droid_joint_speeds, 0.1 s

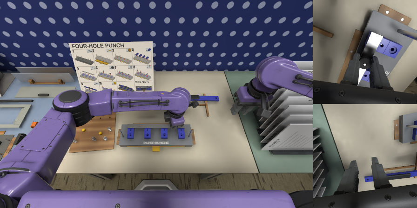R joints 142 75 34 124 -54 -95 70, 409 -324 217, 0 0 -100, 0 100 0, 29. L joints 73 5 84 86 -77 -98 -145, 415 -79 76, 0 0 -100, -98 -21 0, 24. Torso joints 814. Base. Head 0 57. Camera 120 -1 717, 54 0 -84, 0 -100 0

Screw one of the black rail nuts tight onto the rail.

[0.00, 0.01, 0.00, 0.00, 0.00, 0.00, 0.00, 0.68, 0.00, 0.02, 0.00, 0.02, 0.00, 0.00, 0.00, 0.64, 0.000, 0.000, 0.000, 0.00, 0.00, 0.00]
